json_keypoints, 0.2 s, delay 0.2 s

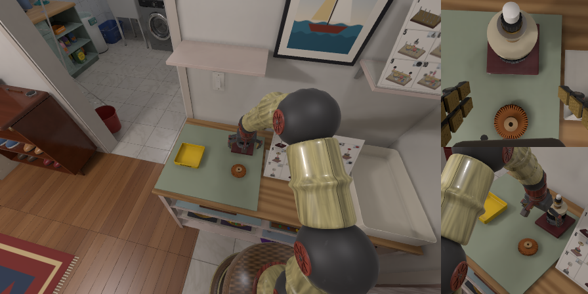R 669 90 968, 31 -4 -95, -10 -100 1, 132. Camera 53 197 1768, 60 2 -80, 4 -100 0
{"arm": {"points": [632.4, 94.5, 1081.8, 676.9, 165.4, 967.0, 661.9, 14.2, 968.4]}}

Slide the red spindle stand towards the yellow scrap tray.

{"arm": {"points": [645.9, 94.8, 1063.4, 697.7, 165.5, 951.6, 681.4, 14.4, 951.8]}}
